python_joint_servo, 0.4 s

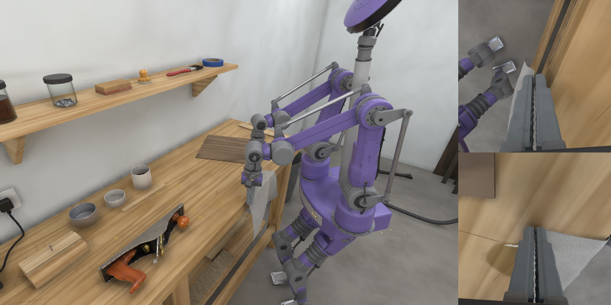R joints 1 -17 114 0 82 -71, 259 -182 22, 0 0 -100, -94 34 0, 2. L joints -15 1 115 -2 82 -95, 354 78 22, 0 0 -100, 94 -34 0, 2. Torso joints 275. Camera 602 847 735, -17 -84 -51, -98 18 3
right.servo_j([0.017, -0.289, 1.998, 0.001, 1.428, -1.238])
right.gripper.move(0.002)
left.servo_j([-0.254, 0.023, 1.999, -0.040, 1.430, -1.662])
left.gripper.move(0.002)
torso.move(0.275)

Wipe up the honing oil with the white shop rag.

right.servo_j([0.061, -0.153, 2.012, 0.006, 1.426, -1.282])
right.gripper.move(0.000)
left.servo_j([-0.265, 0.144, 1.964, -0.042, 1.428, -1.650])
left.gripper.move(0.000)
